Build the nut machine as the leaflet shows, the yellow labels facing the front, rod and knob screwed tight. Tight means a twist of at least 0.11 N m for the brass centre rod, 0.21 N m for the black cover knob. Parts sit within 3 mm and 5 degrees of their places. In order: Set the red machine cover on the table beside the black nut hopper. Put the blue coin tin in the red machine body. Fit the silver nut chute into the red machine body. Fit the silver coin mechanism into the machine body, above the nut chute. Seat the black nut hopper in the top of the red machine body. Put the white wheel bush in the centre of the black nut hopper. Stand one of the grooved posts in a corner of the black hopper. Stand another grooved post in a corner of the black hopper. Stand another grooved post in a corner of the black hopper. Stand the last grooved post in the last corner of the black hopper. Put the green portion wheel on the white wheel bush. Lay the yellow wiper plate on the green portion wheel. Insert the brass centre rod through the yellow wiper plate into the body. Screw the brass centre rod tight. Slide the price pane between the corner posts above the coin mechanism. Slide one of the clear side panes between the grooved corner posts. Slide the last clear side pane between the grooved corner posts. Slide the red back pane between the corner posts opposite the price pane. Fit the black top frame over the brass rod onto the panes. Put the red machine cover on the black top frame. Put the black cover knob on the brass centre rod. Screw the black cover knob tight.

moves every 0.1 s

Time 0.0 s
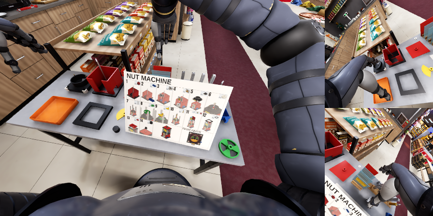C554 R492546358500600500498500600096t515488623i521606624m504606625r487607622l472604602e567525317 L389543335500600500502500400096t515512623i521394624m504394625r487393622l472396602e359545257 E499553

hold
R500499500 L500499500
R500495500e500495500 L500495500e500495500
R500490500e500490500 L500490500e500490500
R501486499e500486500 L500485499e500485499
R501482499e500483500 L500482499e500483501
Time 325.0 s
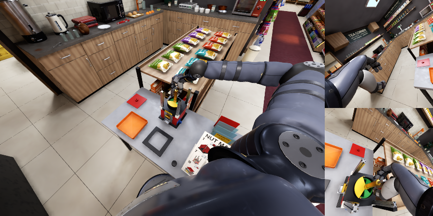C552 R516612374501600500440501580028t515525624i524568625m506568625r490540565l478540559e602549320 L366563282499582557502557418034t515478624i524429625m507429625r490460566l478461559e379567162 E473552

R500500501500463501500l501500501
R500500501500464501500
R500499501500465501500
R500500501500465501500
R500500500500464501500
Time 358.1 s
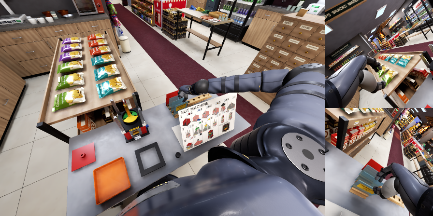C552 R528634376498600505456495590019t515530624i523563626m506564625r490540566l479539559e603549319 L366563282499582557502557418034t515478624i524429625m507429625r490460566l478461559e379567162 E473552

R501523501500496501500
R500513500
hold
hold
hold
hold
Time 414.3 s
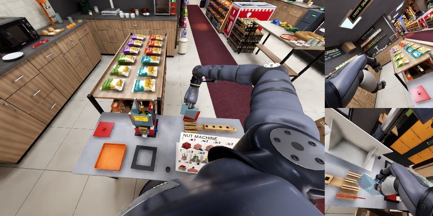C553 R540636364500600504464504407000t515539624i523554625m506552625r490541558l479541552e589555331 L366563282499582557502557418034t515478624i524429625m507429625r490460566l478461559e379566162 E473552

R458462494500527502500e508486496
R458462494500528502500e508489495
R457461494501529502500e508490495
R457462494501529501500e506488497
R457462494501529501500e503489498
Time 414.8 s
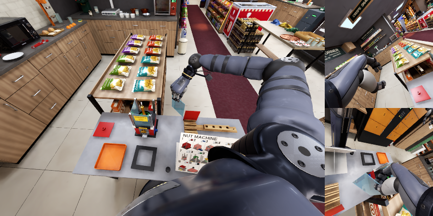C552 R516615361501600506422504438000t515539624i523554625m506552626r490542557l478542552e592549328 L366563282499582557502557418034t515478624i524429625m507429625r490460566l478461559e379566162 E473552

R457461494501529502500e499486500
R457462494501528502500
R457462494501527501500
R456462494501526501500
R455463494502524501500
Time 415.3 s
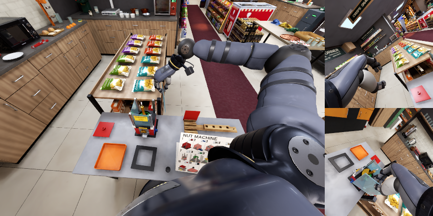C552 R493594358502600508401503485000t515539624i523554625m506552626r490542557l478542552e588540331 L366562282499582557502557418034t515478624i524429625m507429625r490460566l478461559e379566162 E473552

R457469494501521500500
R468492495501516500500e477484510
R480516498501510501500e485495507
R492524499500505501500
R500521500
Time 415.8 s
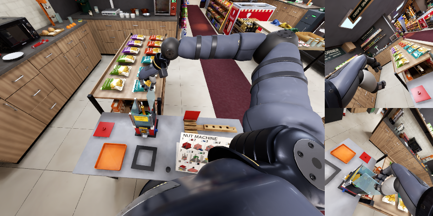C552 R478592356504600508401503511000t515539624i523554625m506552626r490542557l478542552e578534336 L366563282499582557502557418034t515478624i524429625m507429625r490460566l478461559e380566162 E473552

R502511500
R501504500
hold
hold
R500499499502497502500
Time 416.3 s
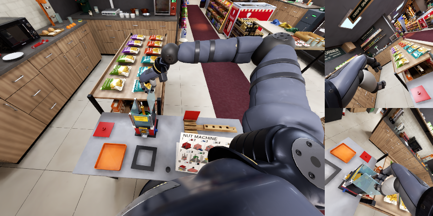C552 R478595356504600508401503511000t515539624i523554625m506552626r490542557l478542552e578536336 L366563282499582557502557418034t515478624i524429625m507429625r490460566l478461559e379567162 E473552

R500499499503495504500
R500499498503494504500
R500499498503495504500
R500499499501497503500t499507497i500498499r500501499
hold
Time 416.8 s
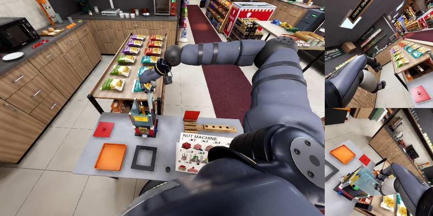C552 R477595355496599513400496502000t515539624i523554625m506552626r490542557l478542551e580538335 L366563282499582557502557418034t515478624i524429625m507429625r490460566l478461559e379566162 E473552

R500500500
hold
hold
hold
hold
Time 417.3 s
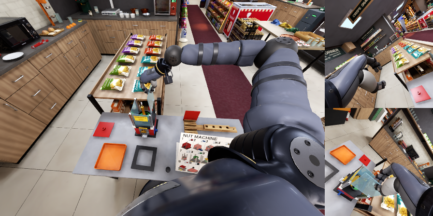C552 R477595355496599513400496502000t515539624i524554625m506552626r490543556l478542551e581538335 L366563282499582557502557418034t515478624i524429625m507429625r490460566l478461559e379566162 E473552

hold
hold
R501500499503499501500
R501501499504499503500
R501501499
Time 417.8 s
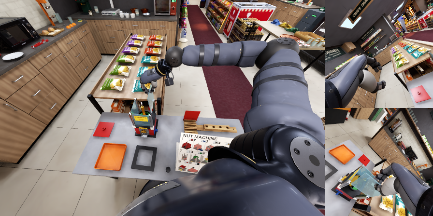C553 R478595355494599516400494501000t515539624i524554625m506552626r490543556l478542551e582538334 L366563282499582557502557418034t515478624i524429625m507429625r490460566l478461559e379566162 E473552

R501501499501500501500
R499503500t499507498m499495497
R498505500
R497506500
R498506500
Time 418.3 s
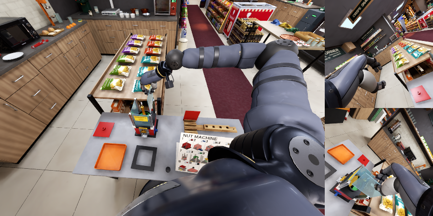C552 R477597355493598517400493501000t515539624i524554625m506552626r490543556l478542551e582539335 L366563282499582557502557418034t515478624i524429625m507429625r490460566l478461559e379566162 E473552

R499504498
R499502496
R500500496
R502499498
R504499499
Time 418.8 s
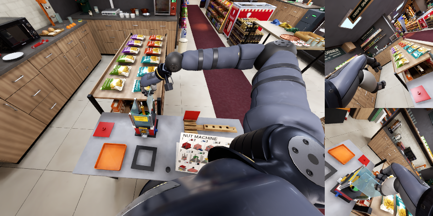C552 R477599354493598517400493501000t515539624i524554625m506552626r490543556l478542551e582540335 L366563282499582557502557418034t515478624i524429625m507429625r490460566l478461559e379566162 E473552

R504500500
R504500500
R504500499
R501499498
R498499498
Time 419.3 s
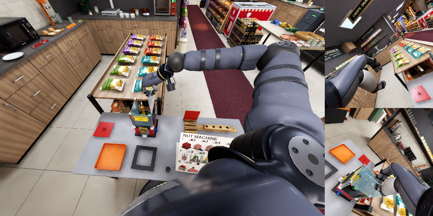C552 R478599354493598517400493501000t515539624i524554625m506552626r490543556l478542551e583540334 L366563282499582557502557418034t515478624i524429625m507429625r490460566l478461559e379566162 E473552

R496500498500499500500
R497501499499498500500
R498501502497498500500
R499501505496498500500
R500502506495498501500
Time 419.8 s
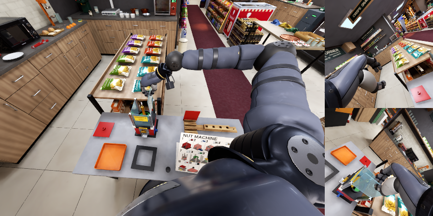C552 R477599354493599513400493498000t515539624i524554625m506552626r490543556l478542551e582541335 L366563282499582557502557418034t515478624i524429625m507429625r490460566l478461559e379566162 E473552

R500503506495499501500e499501501
R500502505
R500501503499500500500
R501502503
R501502504i499497499m500497498
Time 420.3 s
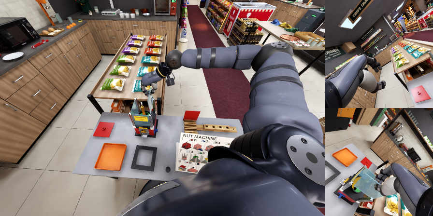C552 R477600356492599508400492498000t515539624i524554625m506552625r490543556l478542551e581541336 L366563282499582557502557418034t515478624i524429625m507429625r490460566l478461559e379567162 E473552

R501502503500501500500
R502502501500502500500
R502501500500503500500
R502501500500504500500
R502501500499504500500
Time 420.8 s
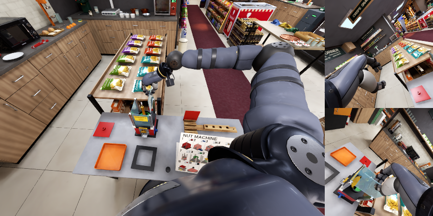C552 R478601357492599509400492502000t515539624i524554625m506552625r490543556l478542551e582541335 L366563282499582557502557418034t515478624i524429625m507429625r490460566l478461559e379567162 E473552

R502502500500504500500
R500502500500501500500
R499501501500498500500
R499501501500497500500
R499502501500497500500
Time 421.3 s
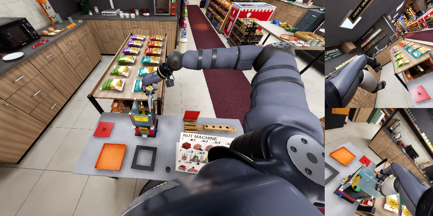C552 R478601357492599509400492503000t515539624i524554625m506552625r490543556l478542551e582541335 L366563282499582557502557418034t515478624i524429625m507429625r490460566l478461559e379567162 E473552

hold
hold
hold
R500492501
R500485501499500499500
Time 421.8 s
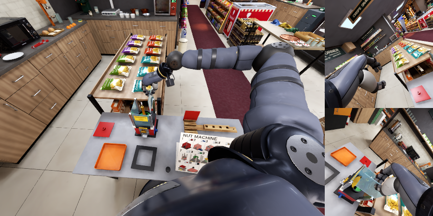C552 R478600357492599509400492501000t515539624i524554625m506552625r490543556l478542551e582541335 L366563282499582557502557418034t515478624i524429625m507429625r490460566l478461559e379567162 E473552

R499487499494498498500
R498493496490497498500
R499498497492498499500
R500499499
hold
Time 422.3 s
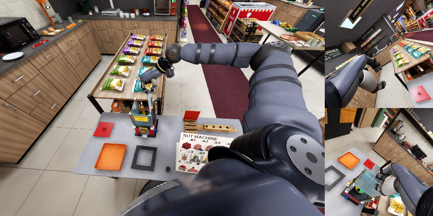C553 R477596355494600498400494499000t514539624i523554625m506553625r490543556l478542551e580541336 L366563282499582557502557418034t515478624i524429625m507429625r490460566l478461559e379567162 E473552

hold
hold
hold
hold
Ri499496499m500497499
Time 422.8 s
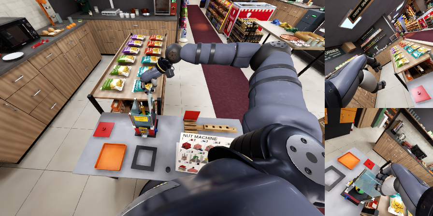C552 R477596355494600498400494499000t514539624i523554625m506553625r490543556l478542551e580541336 L366563282499582557502557418034t515478624i524429625m507429625r490460566l478461559e379566162 E473552

hold
R500499500502500499500
R500498499505501499500e500492499
R500498499506501500500
R500498499505501500500
